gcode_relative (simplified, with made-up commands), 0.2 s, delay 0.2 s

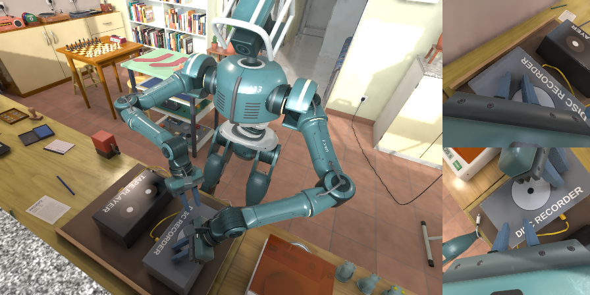R 464 23 142, 17 37 -91, 91 -41 0, 29. L 603 60 111, 44 -60 -67, -81 -59 0, 22. Base. Camera 801 280 767, -68 -33 -66, -48 88 5

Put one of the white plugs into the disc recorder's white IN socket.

T1 G91 G1 X-36.8 Y22.7 Z0.3 A0.3 B0.0 C-8.0 S32.8
